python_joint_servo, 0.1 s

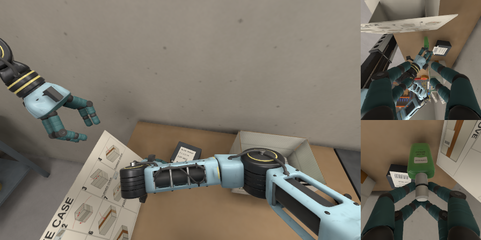R joints 55 -4 -96 90 21 -99 17, 405 87 178, 56 -12 -82, 21 98 0, 18, tips 19 -15 130, 19 19 131, -19 4 130, -19 -5 130. L joints 85 77 -73 110 -59 91 22, 396 255 418, -13 -48 -87, 97 -26 0, 38, tips 19 27 131, 19 -27 132, -19 -27 131, -19 27 131. Torso joints 919. Base. Head 0 49. Camera 132 3 756, 66 0 -75, 0 -100 0
right.servo_j([0.955, -0.061, -1.670, 1.578, 0.372, -1.723, 0.294])
right.gripper.move(0.018)
right.move_thumb(0.019, -0.015, 0.130)
right.move_index(0.019, 0.019, 0.131)
right.move_middle(-0.019, 0.004, 0.130)
right.move_ring(-0.019, -0.005, 0.130)
left.servo_j([1.477, 1.350, -1.271, 1.926, -1.022, 1.594, 0.378])
left.gripper.move(0.038)
left.move_thumb(0.019, 0.027, 0.131)
left.move_index(0.019, -0.027, 0.132)
left.move_middle(-0.019, -0.027, 0.131)
left.move_ring(-0.019, 0.027, 0.131)
torso.move(0.919)
base.move(0.000, 0.000, 0.000)
head.move(0.001, 0.850)

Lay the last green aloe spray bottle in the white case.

right.servo_j([1.026, 0.068, -1.542, 1.755, 0.533, -1.771, 0.191])
right.gripper.move(0.003)
right.move_thumb(0.018, 0.004, 0.121)
right.move_index(0.019, -0.013, 0.114)
right.move_middle(-0.019, -0.024, 0.110)
right.move_ring(-0.019, 0.023, 0.110)
left.servo_j([1.480, 1.346, -1.270, 1.925, -1.022, 1.596, 0.383])
left.move_middle(-0.019, -0.026, 0.131)
torso.move(0.918)
head.move(-0.001, 0.850)
